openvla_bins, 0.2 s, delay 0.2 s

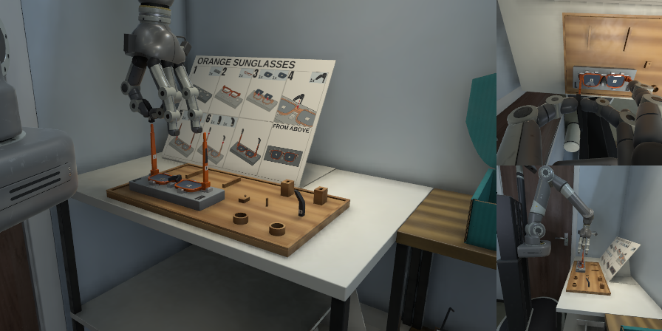R -193 -97 823, -10 96 25, 81 22 -54, 1, tips 0 -14 157, 30 95 176, 0 10 159, -30 94 176. Camera 305, 1 -96 -29

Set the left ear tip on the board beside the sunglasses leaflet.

128 133 129 129 129 129 0 128 128 128 128 128 128 128 128 128 128 128 128
